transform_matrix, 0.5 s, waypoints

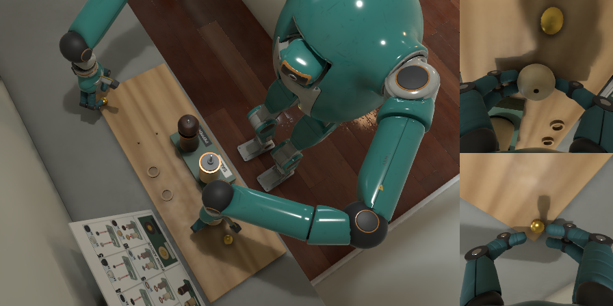R 619 -271 46, 0 0 -100, 77 63 0, 28, tips 0 -23 130, 12 22 131, -12 21 131. L 518 202 24, 0 0 -100, 99 17 0, 51, tips 0 35 133, 12 -33 133, -12 -33 133. Base. Camera 647 326 1010, -25 -24 -94, -84 54 9
right matrix: -0.633 0.774 0.002 0.619 0.774 0.633 0.002 -0.271 0.000 0.003 -1.000 0.046; gripper: 0.028; thumb: 0.000 -0.023 0.130; index: 0.012 0.022 0.131; middle: -0.012 0.021 0.131
left matrix: -0.169 0.986 0.002 0.518 0.986 0.169 -0.002 0.202 -0.002 0.001 -1.000 0.024; gripper: 0.051; thumb: 0.000 0.035 0.133; index: 0.012 -0.033 0.133; middle: -0.012 -0.033 0.133
base: 0.000 0.000 0.000

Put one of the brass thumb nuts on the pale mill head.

right gripper: 0.027; thumb: 0.000 -0.023 0.129
left gripper: 0.034; thumb: 0.000 0.029 0.134; index: 0.012 -0.028 0.132; middle: -0.012 -0.028 0.131
